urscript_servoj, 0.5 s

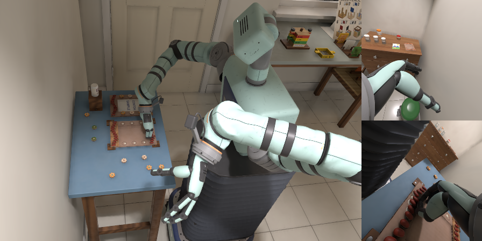R joints 39 63 -56 114 101 -57 -31, 368 -164 5, 0 0 -100, -1 100 0, 0, tips 14 35 91, 16 44 92, 5 37 62. L joints 40 139 -8 127 -116 88 -40, 425 412 479, 83 -2 -55, 16 -95 28, 81, tips 13 10 103, 18 -89 104, 3 -89 105. Torso joints 216. Base. Camera 512 722 1023, -22 -67 -71, -98 17 13
servoj([0.6834, 1.1002, -0.9754, 1.9904, 1.7601, -0.9974, -0.5421]) # right
rq_move(255) # right
set_thumb([0.014, 0.035, 0.091]) # right
set_index([0.016, 0.044, 0.092]) # right
set_middle([0.005, 0.037, 0.062]) # right
servoj([0.7026, 2.4188, -0.1419, 2.2206, -2.0320, 1.5394, -0.6925]) # left
rq_move(0) # left
set_thumb([0.013, 0.010, 0.103]) # left
set_index([0.018, -0.089, 0.104]) # left
set_middle([0.003, -0.089, 0.105]) # left
set_torso([0.216])
set_base([0.000, 0.000, 0.0000])

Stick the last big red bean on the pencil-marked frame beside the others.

servoj([0.6702, 1.1106, -0.9762, 2.0141, 1.7422, -0.9883, -0.5307]) # right
rq_move(254) # right
set_thumb([0.016, 0.040, 0.087]) # right
set_index([0.017, 0.038, 0.089]) # right
set_middle([0.005, 0.037, 0.058]) # right
servoj([0.7045, 2.4193, -0.1429, 2.2214, -2.0315, 1.5397, -0.6928]) # left
